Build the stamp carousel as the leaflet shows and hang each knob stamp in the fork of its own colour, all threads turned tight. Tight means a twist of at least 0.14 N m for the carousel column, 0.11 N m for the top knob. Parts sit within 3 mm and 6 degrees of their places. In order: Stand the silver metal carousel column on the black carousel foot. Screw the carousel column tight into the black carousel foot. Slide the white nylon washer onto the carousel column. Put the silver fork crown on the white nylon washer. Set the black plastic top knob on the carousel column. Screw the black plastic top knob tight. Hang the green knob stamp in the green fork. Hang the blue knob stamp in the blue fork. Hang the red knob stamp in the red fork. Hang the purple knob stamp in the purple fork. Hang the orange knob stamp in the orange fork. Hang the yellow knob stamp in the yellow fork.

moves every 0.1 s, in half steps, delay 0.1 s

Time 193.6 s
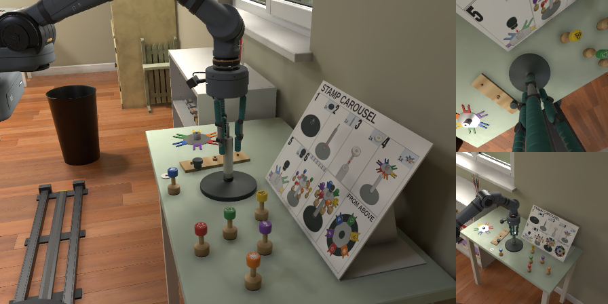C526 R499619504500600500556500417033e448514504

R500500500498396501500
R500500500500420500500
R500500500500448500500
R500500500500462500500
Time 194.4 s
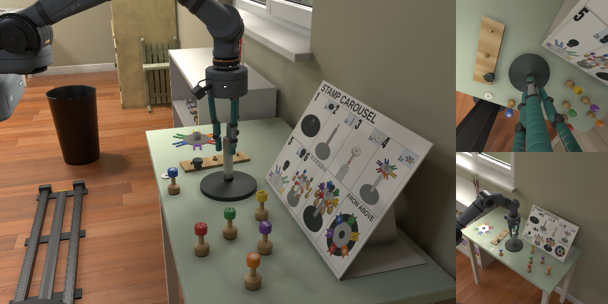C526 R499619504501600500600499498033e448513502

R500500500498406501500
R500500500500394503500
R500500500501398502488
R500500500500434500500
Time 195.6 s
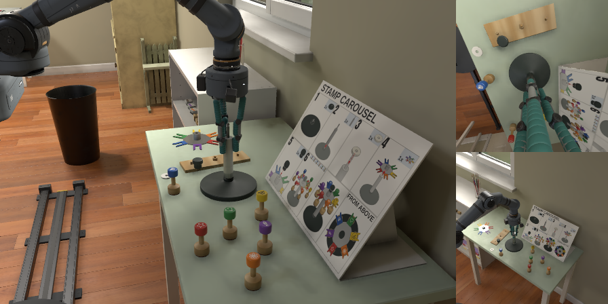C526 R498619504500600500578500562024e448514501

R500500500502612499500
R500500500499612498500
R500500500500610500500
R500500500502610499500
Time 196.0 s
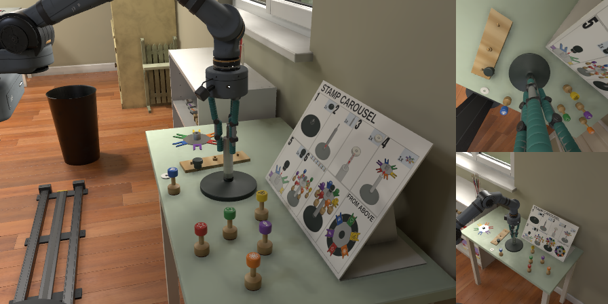C526 R499619504500600500600500494024e448513504

R500500500502612499500
R500500500502612499500
R500500500502612499500
R500500500502612499500
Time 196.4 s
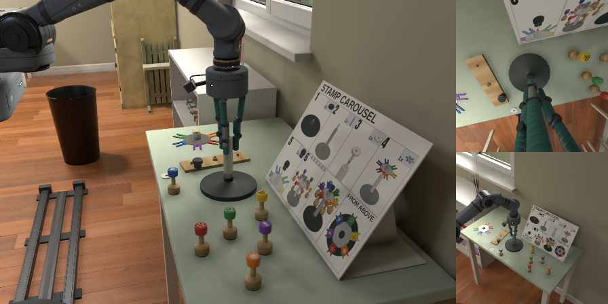C526 R499619504500600500555500416024e447514506

R500500500502612499500
R500500500500612500500
R500500500500612500500
R500500500500610497500
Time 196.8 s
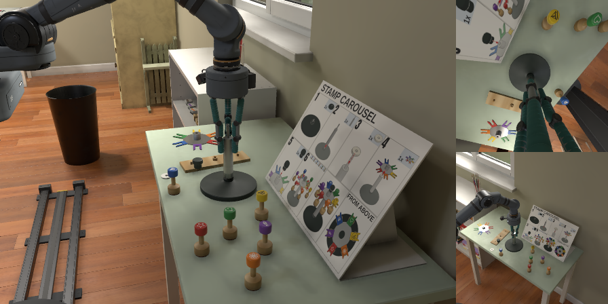C526 R499619504500600500485500401024e447515507

R500500500500610497500
R500500500502612499500
R500500500502612499500
R500500500502612499500
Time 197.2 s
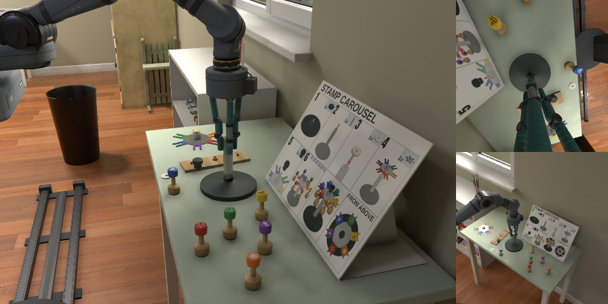C526 R499619504500600500417500444024e446517509

R500500500500612500500
R500500500500612500500
R500500500502612499500
R500500500500610497500
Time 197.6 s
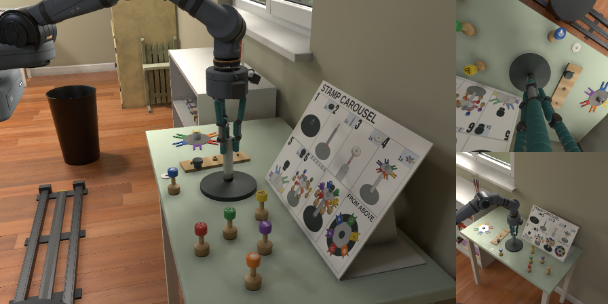C526 R499619504500600500403500524024e446519510

R500500500499610498500
R500500500500612500500
R500500500502612499500
R500500500502612499500
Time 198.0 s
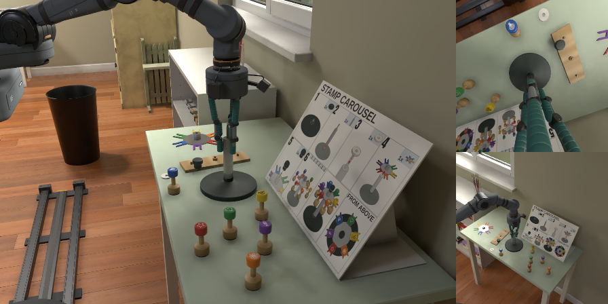C526 R499619504500600500452500588024e445521511

R500500500500604500500
R500500500500564500500
R500500500500524500500
hold
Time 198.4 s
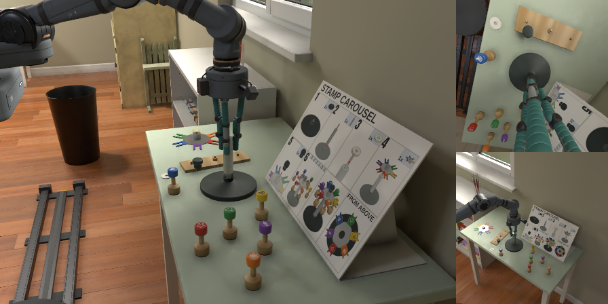C526 R499619504500600500520500598024e444523512

hold
R500500500500494500510
R500500500500482500509
R500500500500446500500
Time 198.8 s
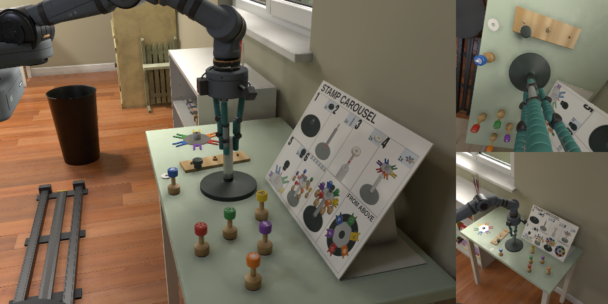C526 R499619504500600500519500598026e444523512

R500500500500410500500
R500500500500394500500
R500500500498390501500
R500500500498390501500
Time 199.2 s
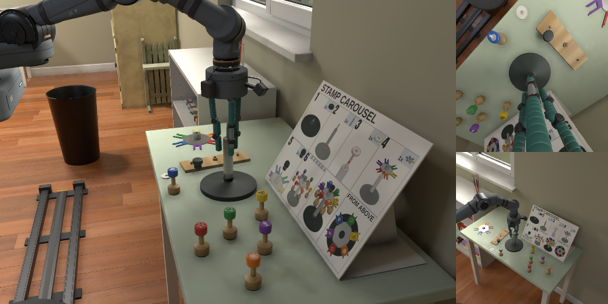C526 R499619504500600500454500589033e445520511

R500500500500390500500
R499500498500390500500
R500500500500390500500
R501500502500392503500
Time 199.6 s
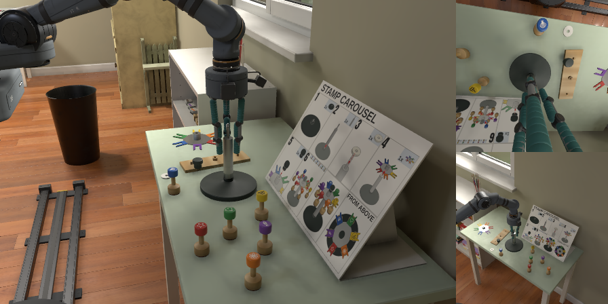C526 R498619504501600500404501527033e446518510

R500500500500390503500
R500500500500390500500
R500500500500390500500
R500500500500390500500
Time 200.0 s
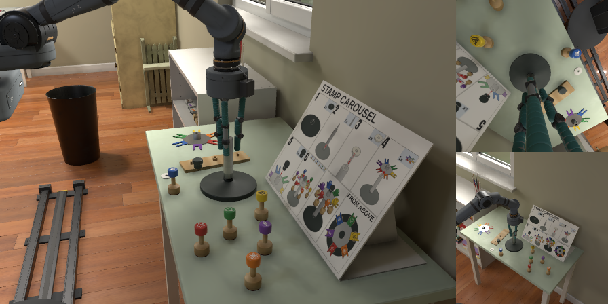C526 R499619504500600500410500457033e446516509

R500500500500390503500
R500500500498392501500
R500500500500392500500
R500500500501390502500
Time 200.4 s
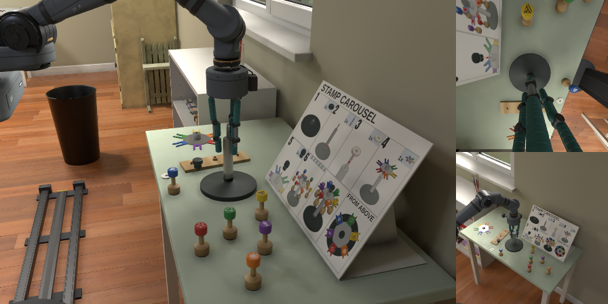C526 R499619504500600499479499402033e447514506

R500500500501390502500e502500496
R500500500500390500500
R501500502498390501500
R500500500498390501500
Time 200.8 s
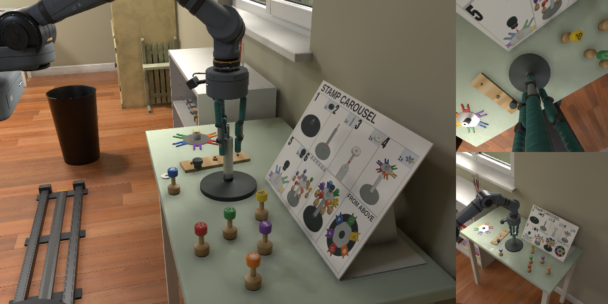C526 R499619504500600500557500418033e448514505

R500500497500392500500
R499500498500392500500
R498500501498390501500
R498500501498390501500
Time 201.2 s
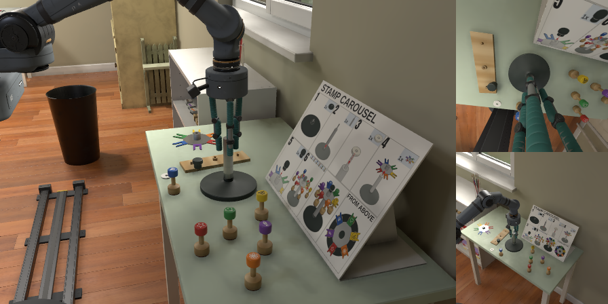C526 R499619504501600500597499475033e448513504

R500500500498396501500
R502500499501420502500
R500500500501448502500
R500500500500462500500
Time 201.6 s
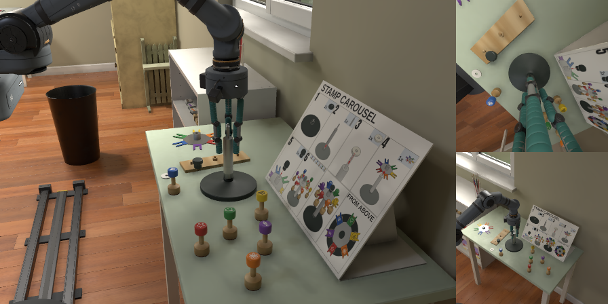C526 R499619504500600500589500546033e448513502

R501500502500464500500
R500500500500464500500
R500500500500466500488
R500500500500474500500
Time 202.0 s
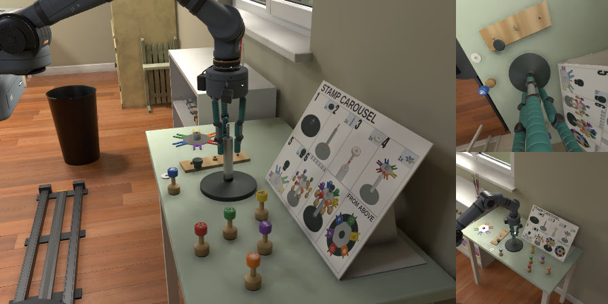C526 R498619504500600500572500569033e448514502

R500500500500490500500
R500500500500538500500
R500500500500586500500
R500500500500608500495
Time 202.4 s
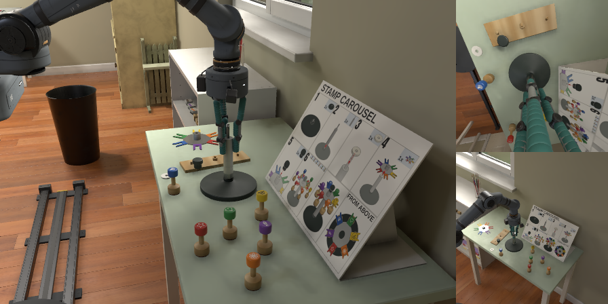C526 R499619504500600500572500570024e448513502

R500500500502612499500
R500500500502612499500
R500500500502612499500
R500500500500612500500
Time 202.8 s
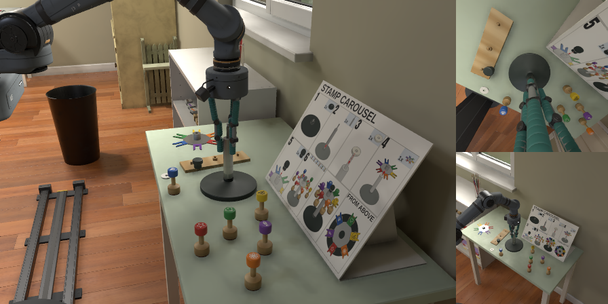C526 R499619504500600500600500495024e448514503

R500500500500612500500
R500500500500610497500
R500500500500610497500
R500500500502612499500
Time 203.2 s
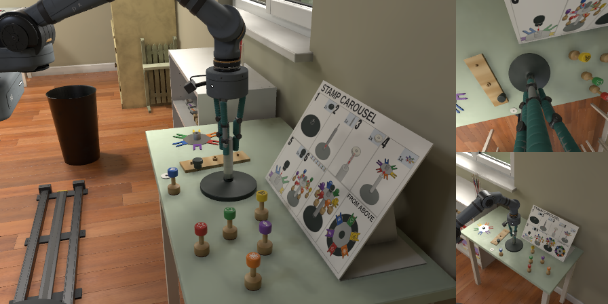C526 R499619504500600500564500423024e448514505

R500500500500612500500
R500500500500612500500
R500500500502612499500
R500500500502612499500
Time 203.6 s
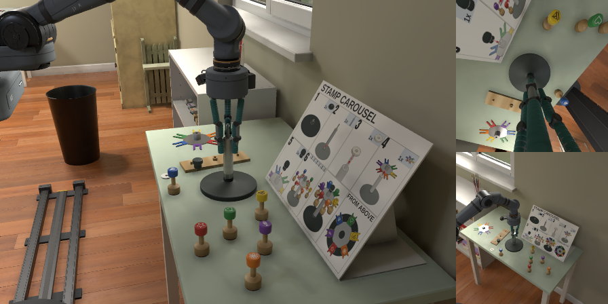C526 R499619504500600500486500401024e448515507

R500500500502612499500e493510510
R500500500502612499500
R500500500499610498500
R500500500499612498500
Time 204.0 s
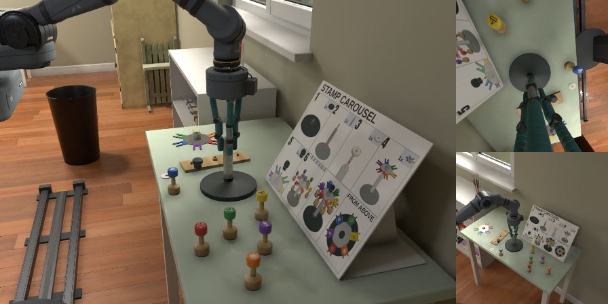C526 R499619504500600500412500452024e446517509

R500500500500612497500
R500500500502612499500
R500500500502610499500
R500500500500612500500
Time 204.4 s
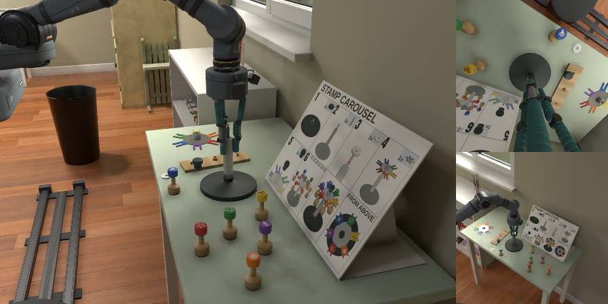C526 R499620504500600500403500523024e446519510

R500500500500612500500
R500500500502612499500
R500500500499610498500
R500500500499612498500
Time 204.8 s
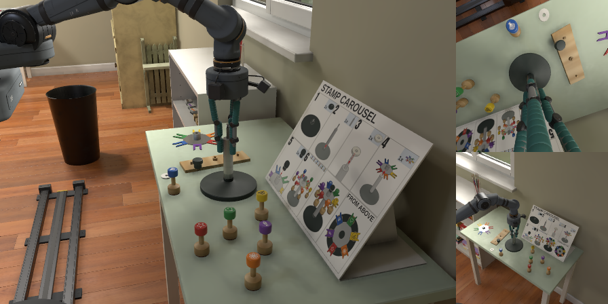C526 R499620504500600500451500587024e445521511

R500500500502604499500
R500500500502564499500
R500500500500524500500
hold
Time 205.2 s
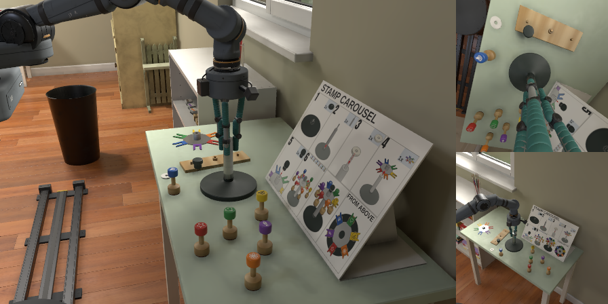C526 R499620504500600500518500598024e444523512

hold
R500500500500494500510
R500500500500482500509
R500500500500446500500
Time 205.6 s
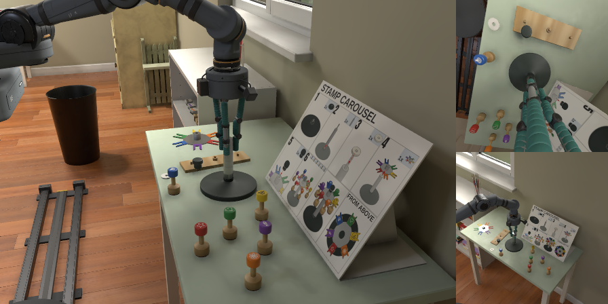C526 R499620504500600500518500598024e444523512

R498500501500410500500
R500500500498394501500
R500500500498390501500
R500500500500390500500
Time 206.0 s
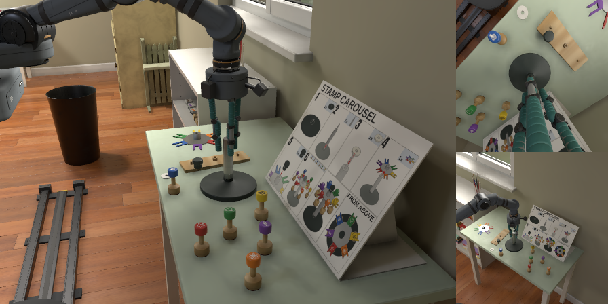C526 R499620504500600500462500593033e445521512

R500500500500390500500
R499500498500392500500
R500500500500390500500
R500500500498390501500
